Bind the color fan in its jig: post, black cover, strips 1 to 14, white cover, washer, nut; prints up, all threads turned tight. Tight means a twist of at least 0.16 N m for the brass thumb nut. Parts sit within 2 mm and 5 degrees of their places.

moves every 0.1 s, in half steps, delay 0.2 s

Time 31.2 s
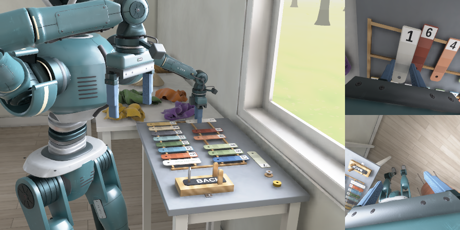C519 R474563451501600501447501415110e409523416 L531653672500600500522500402039e465564658

L492488383e493496501
L494486384e504494500
L494486384e514498499
L494486384
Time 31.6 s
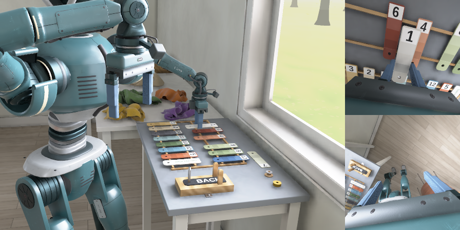C519 R474563451501600501447501415110e409523415 L530650648500600500521500402039e463562658

L495486387
L493488386e541502496
L493486386e551508492
L493486386
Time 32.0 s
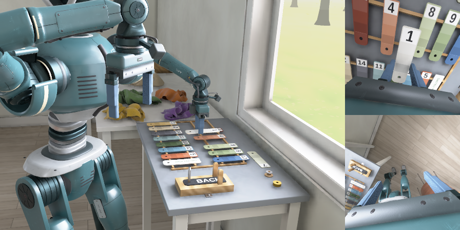C519 R474563451501600501447501415110e409523415 L528647624500600500521500402039e470562657

L493486386
L491488385
L494486384
L494486384
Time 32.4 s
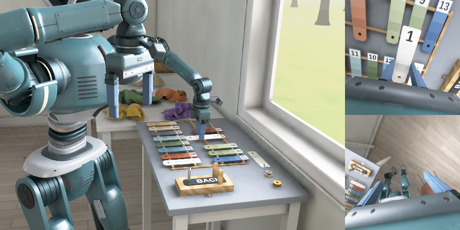C519 R474563451501600501447501415110e409523416 L527644600500600501521501402039e486562653

L494486384
L491486385
L491484385e600490416
L493486386e594486406
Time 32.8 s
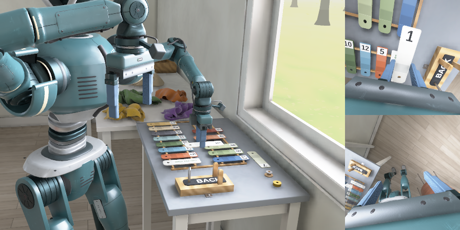C519 R474563451501600501447501415110e409523416 L526641575500600501521501402039e509561640

L493488386e584486396
L493494395497500501500e567492398
L495502407
L496508434
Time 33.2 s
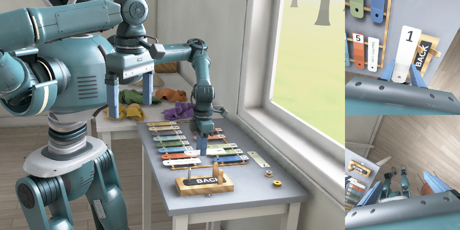C519 R474563451501600501447501415110e409523416 L524638551500600501521501402039e527558619

L497514461
L498514483
L500510496
L500506500
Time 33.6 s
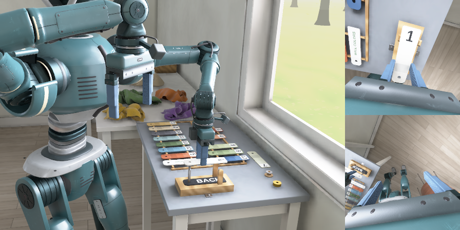C519 R474563451501600501447501415110e409523416 L524640539499600500521500402039e532560609

hold
hold
hold
L500502500
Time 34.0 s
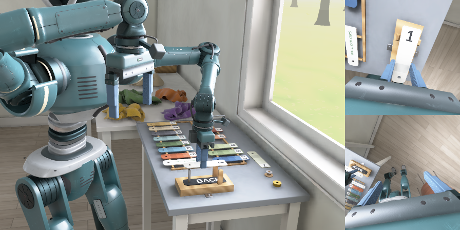C519 R474563451501600501447501415110e409523416 L524641539500600500521500402039e532560609

L502508501
L502520501
L500528500
L500520500
L500508500
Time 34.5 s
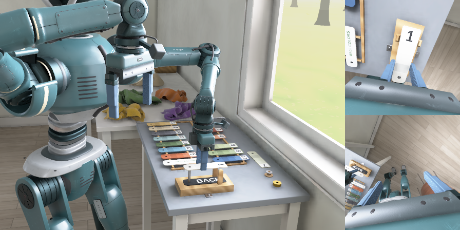C519 R474563451501600501447501415110e409523416 L524645539500600500521500402039e532562608

hold
hold
L500522500
L500542500
L500552500
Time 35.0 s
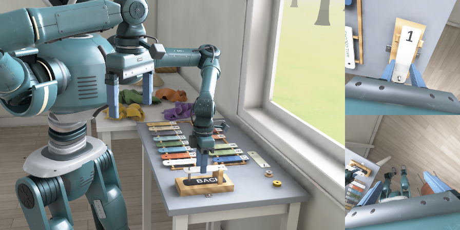C519 R474563451501600501447501415110e409523416 L524646539500600500521500402039e532563607

L500546500500500500513
L500528500e503506486
L500510500e502498492
hold
